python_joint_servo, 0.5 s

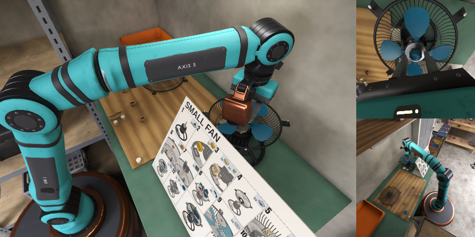R joints 20 16 72 0 93 141, 767 -260 193, 0 0 -100, 33 -94 0, 43. Base. Camera 385 -523 637, 31 59 -74, 86 -51 -5
arm.servo_j([0.354, 0.272, 1.253, 0.002, 1.615, 2.454])
arm.gripper.move(0.043)
base.move(0.000, 0.000, 0.000)

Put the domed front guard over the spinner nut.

arm.servo_j([0.230, 0.211, 1.312, 0.002, 1.616, 2.216])
arm.gripper.move(0.024)
